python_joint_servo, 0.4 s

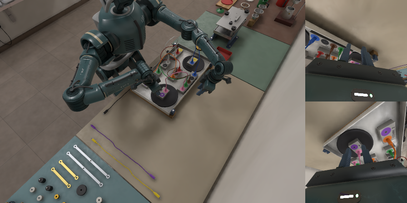R joints 103 58 -98 128 97 -70 1, 374 -144 111, 11 29 -95, -94 35 0, 32. L joints 95 -8 -96 24 114 -102 -124, 559 0 112, -28 -12 -95, 38 -93 1, 32. Torso joints 321. Base. Camera 703 -598 924, -32 41 -86, 79 61 0
right.servo_j([1.801, 1.004, -1.710, 2.236, 1.697, -1.219, 0.012])
right.gripper.move(0.032)
left.servo_j([1.655, -0.134, -1.684, 0.427, 1.982, -1.772, -2.165])
left.gripper.move(0.032)
torso.move(0.321)
base.move(0.000, 0.000, 0.000)

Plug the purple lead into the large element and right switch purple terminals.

right.servo_j([1.800, 1.008, -1.709, 2.236, 1.698, -1.218, 0.008])
left.servo_j([1.655, -0.139, -1.684, 0.421, 1.982, -1.773, -2.166])
base.move(0.000, -0.009, -0.013)
